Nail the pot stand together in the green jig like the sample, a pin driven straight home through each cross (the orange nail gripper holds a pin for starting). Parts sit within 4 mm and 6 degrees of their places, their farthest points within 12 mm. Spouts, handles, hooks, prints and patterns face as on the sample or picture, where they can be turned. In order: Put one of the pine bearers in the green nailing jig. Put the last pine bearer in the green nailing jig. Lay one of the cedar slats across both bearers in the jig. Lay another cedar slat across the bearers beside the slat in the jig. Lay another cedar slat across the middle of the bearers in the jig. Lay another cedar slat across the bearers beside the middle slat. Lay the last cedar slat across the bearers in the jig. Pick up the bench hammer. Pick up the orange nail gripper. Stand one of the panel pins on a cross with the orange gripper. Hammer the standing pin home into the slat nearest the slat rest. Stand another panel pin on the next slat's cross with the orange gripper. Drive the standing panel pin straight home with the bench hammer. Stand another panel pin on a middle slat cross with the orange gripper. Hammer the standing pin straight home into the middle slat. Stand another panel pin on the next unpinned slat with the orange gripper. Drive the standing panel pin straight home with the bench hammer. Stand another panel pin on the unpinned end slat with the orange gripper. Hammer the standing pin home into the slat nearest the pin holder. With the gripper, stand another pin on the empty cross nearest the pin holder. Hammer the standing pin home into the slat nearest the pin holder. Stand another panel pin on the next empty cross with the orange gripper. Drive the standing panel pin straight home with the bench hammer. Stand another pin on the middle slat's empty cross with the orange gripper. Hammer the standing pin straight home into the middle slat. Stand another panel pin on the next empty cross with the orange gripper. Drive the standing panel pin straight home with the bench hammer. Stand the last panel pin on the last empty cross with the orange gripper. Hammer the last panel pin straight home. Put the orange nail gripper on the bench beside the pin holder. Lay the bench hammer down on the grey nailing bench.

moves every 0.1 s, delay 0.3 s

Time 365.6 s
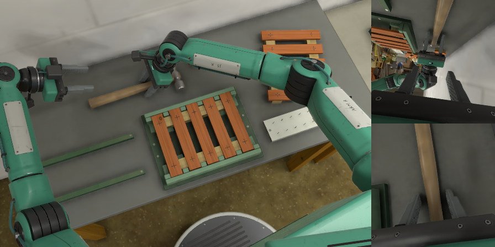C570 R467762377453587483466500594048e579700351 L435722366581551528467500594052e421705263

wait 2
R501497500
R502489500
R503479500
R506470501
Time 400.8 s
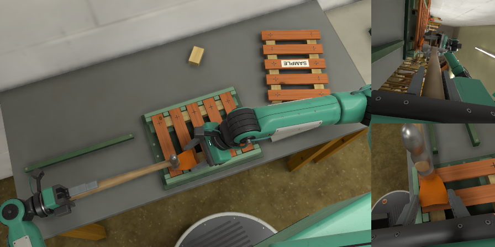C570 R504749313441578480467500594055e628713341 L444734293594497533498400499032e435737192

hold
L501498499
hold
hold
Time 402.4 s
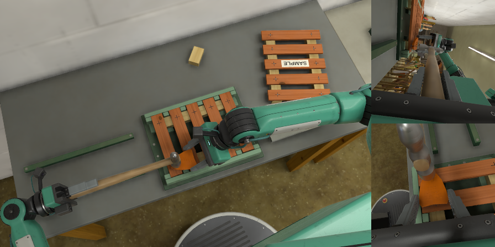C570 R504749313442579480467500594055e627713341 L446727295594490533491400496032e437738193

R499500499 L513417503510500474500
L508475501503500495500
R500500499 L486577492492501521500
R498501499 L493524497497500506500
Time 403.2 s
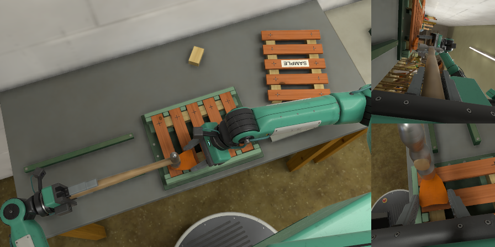C570 R504750313442579480467500594055e627713341 L446727295594492533492400497032e437738194

L513416504510500473500
R499500499 L506471501503500494500
R499500498 L486575491493501520500
L487543493495500511500
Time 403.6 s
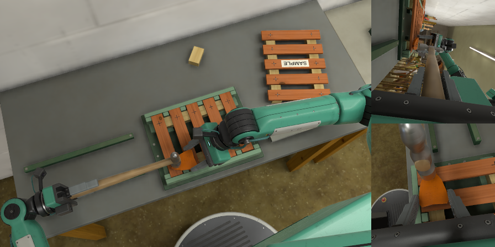C570 R504750313443579480467500594055e627713341 L446728295594491533492400497032e437738193

R498500498 L503447500506500483500
L505453500504500489500
R499500499 L495501495501501499500
L490520495498500503500
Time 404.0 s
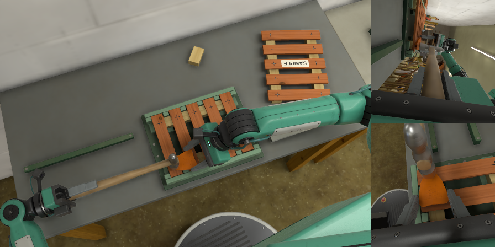C570 R504750313442579480467499594055e627714341 L444732294594496533496400499032e436738194

hold
L501498499502500496500
hold
L501497500501500497500
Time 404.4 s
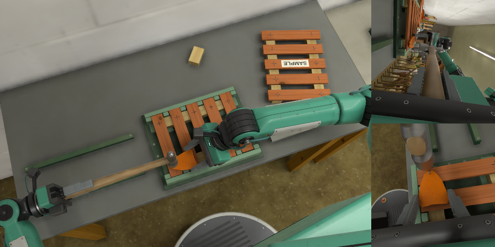C570 R504750313442579480467499594055e627714341 L442729293594496533496400499032e435737193

hold
R499500498500502500500
R499500495500508500500
R500500493500515501500
R500500491500518501500
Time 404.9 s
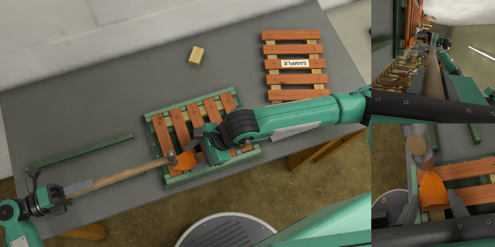C570 R504750313442579480467499594055e627714341 L443729293594495532495400498032e436738193

R501499491500519500500
R501499491500519500500
R502499492500518500500
R504499493500515500500
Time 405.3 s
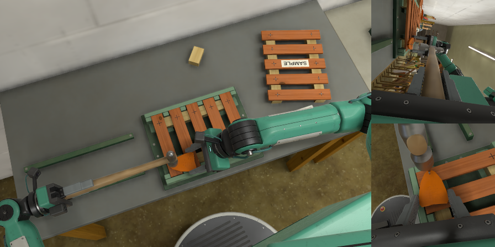C570 R504751311439579491484499599055e628719336 L443729293594495532495400498032e436738193

R505499495500511500500
R507499497
R507499498500502500500
R505499499
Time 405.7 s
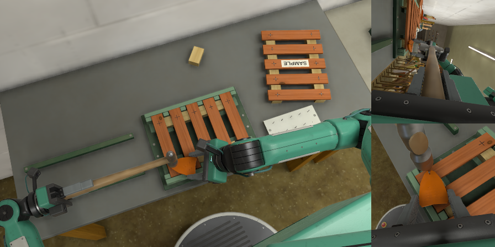C570 R505751308439579507510499599055e626727328 L443729293594495532495400498032e436738193

hold
hold
hold
R509494498e507494504
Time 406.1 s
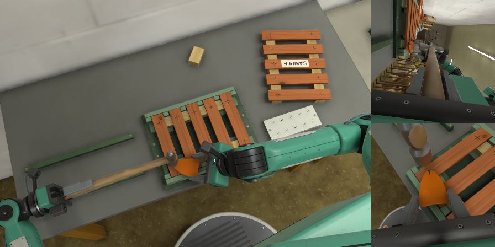C570 R507750307440579510516499599055e627729326 L443729293594495532495400498032e436738193

R514489499500498501500
R509489508500492501500
R501493518500486501500
R495497525500483501500
R494498526499482501500
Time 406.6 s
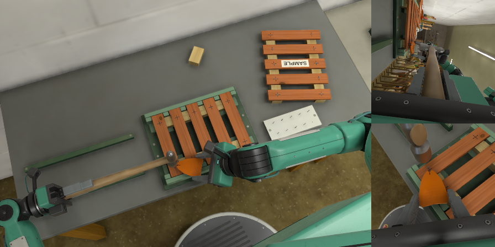C570 R509748307439579510515499599055e630726327 L442729293594495532495400498032e436738193

R494498526499481502500
R495498525500482502500
R495499522500485502500 L502499497
R496499517500488501500 L502501497502500496500
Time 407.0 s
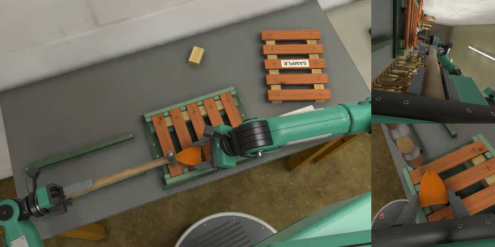C570 R508747316438578495491500600055e633716336 L443729293594495532495400498032e436738193

R499499509 L501501498
R501499502500498500500
R501499499 L501497499501500497500
hold
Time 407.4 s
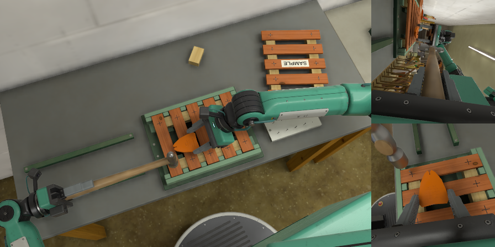C570 R506747326439577480469500595055e632708343 L443730293594494532495400498032e436738193

L501498499
hold
L506487500502500494500
L514466503504500488500
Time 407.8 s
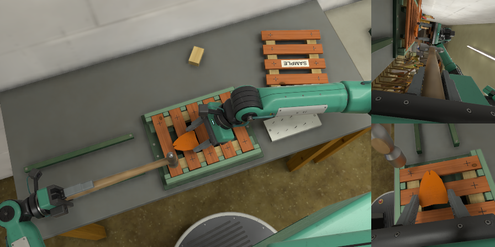C570 R505746327439577479467500595055e632707343 L443730293594493532494400497032e436738193

L519452504506500484500
L518448505507500482500
L505502501501500498500
L484594495490500527500e479487492
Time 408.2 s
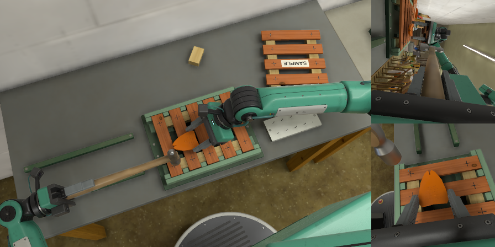C570 R505747327439577479467500595055e632707343 L445724293594487532487401495032e438739193

L484582493491500524500e480487491
L507456500505500485500
L516432503507500480500
L494537495497501510500
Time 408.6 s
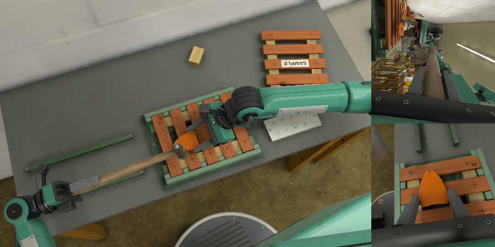C570 R506747327439576479467500595055e632707343 L447730294594492533493400497032e438739194

L487566494494500517500
L506453501505500485500
L514432503507500481500
L495537495497501510500
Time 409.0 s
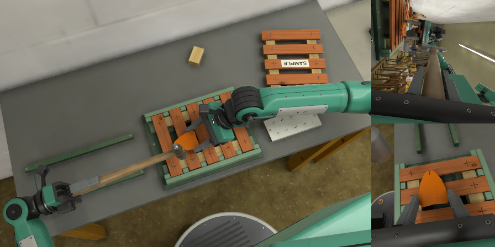C570 R506746327439576479467500595055e632707343 L447731294594493533494400497032e438739193

L488566494494500517500
L506454501505500485500
L513432503507500480500
L494539495497501510500e491495499
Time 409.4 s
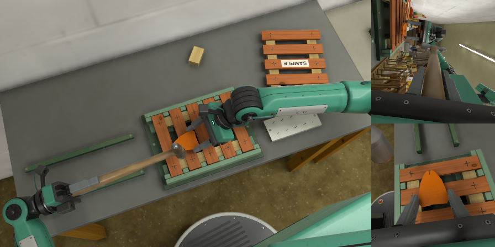C570 R506746327439576479467500595055e632707343 L447731294594493533494400497032e439740194

L489566494494500517500e486492495
L506455501505500485500e508506505
L513432503507500481500e513508508
L494538495497501510500
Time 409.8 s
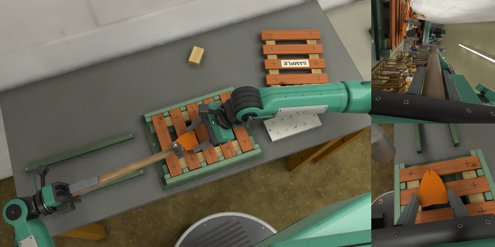C570 R506746327439576479467500595055e632707343 L447731294594493533493400497032e439740194

L488567494493500518500
L506455501505500485500
L513432503507500481500
L495539495497501510500
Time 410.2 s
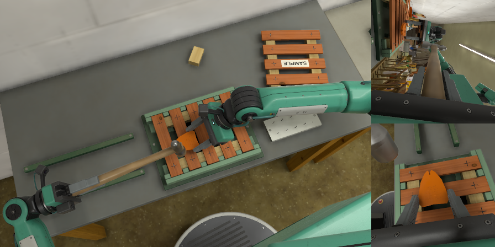C570 R506746327439576479467500595055e632707343 L447731294594493533494400497032e439740194

L489566494493500517500
L506453501505500485500
L513429504508500479500
L495535495498501508500
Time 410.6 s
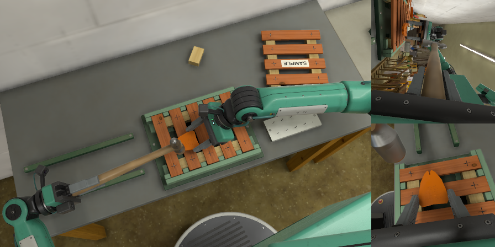C570 R506746327439576479467500595055e632707343 L447732294594494533494400497032e439740194

L485575492493500520500
L496487497502500495500
L506440501507500482500
L500476497503501492500
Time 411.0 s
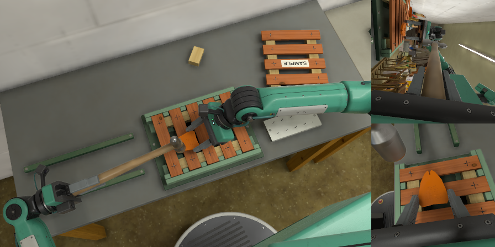C570 R506746327439576479467500595055e632707343 L447731294594493533493400497032e440740194

L493517495498501503500
L493514497499500503500
hold
hold
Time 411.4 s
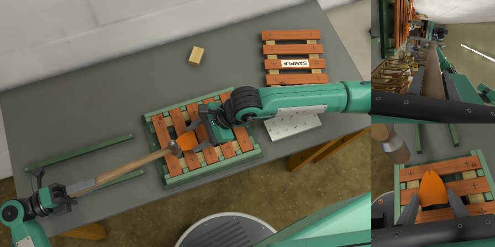C570 R506746327439577479467500595055e632707343 L445726293594489532489401496032e440740194

hold
hold
L510482492505500491500
L519465486508499484500
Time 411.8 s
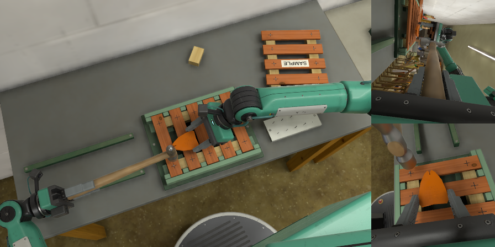C570 R505747327439577479467500595055e632707343 L443731292594494532494400498032e438739194

L521454490508500481500
L514466498505501488500
L494545499496500513500
L479608494489500531500
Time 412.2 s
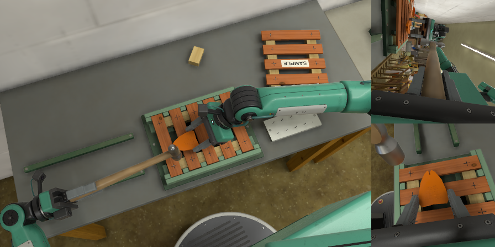C570 R505747327439577479467500595055e632707343 L447724290593483532484401493032e443741191

L493529496497500507500e491495495
L515418502510500475500e514509506
L508475500502500496500e502501501
L487575492493501521500e487492497
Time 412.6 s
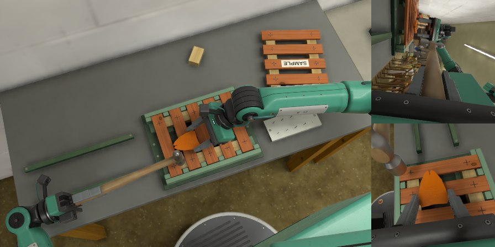C570 R506747327439576479467500595055e632707343 L446739289595498533499400498032e441740190

L495522498497500505500e495498499
L513418504510500473500e519512510
L507474501503500495500e504503502
L488574492493501521500e488493497
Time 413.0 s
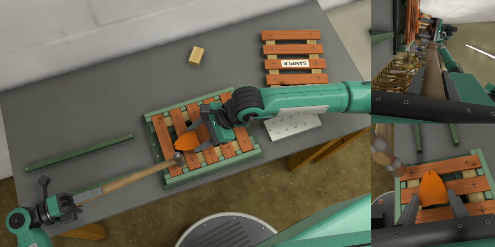C570 R506746327439576479467500595055e632707343 L447739288595500532501400498032e440739189

L495521497497500505500e496498499
L513417504509500473500e519511510
L506476500502500495500e504502503
L488574492493501521500e488493497
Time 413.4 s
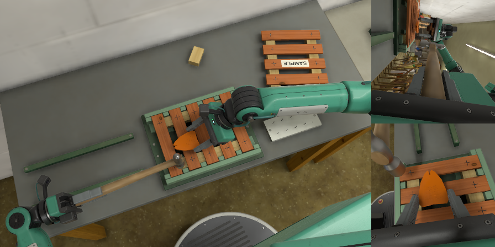C570 R506747327439576479467500595055e632708343 L447740288595500532500400498032e440740189

L496520497498500505500e497499500
L514415504510500472500e520513511
L507471502502500494500e504503502
L487572492493501520500e487492497
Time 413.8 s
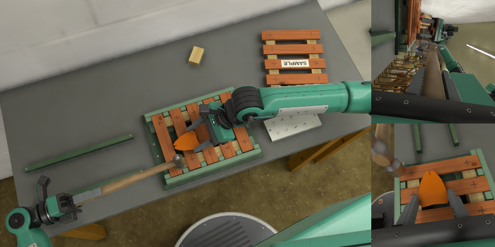C570 R506747327439576479467500595055e632707343 L447740288595501532501400498032e440740189

L488540494496500511500e492495497
L503447500507500483500e511506506
L506453501504500488500e506504503
L496502495500501500500e498499502
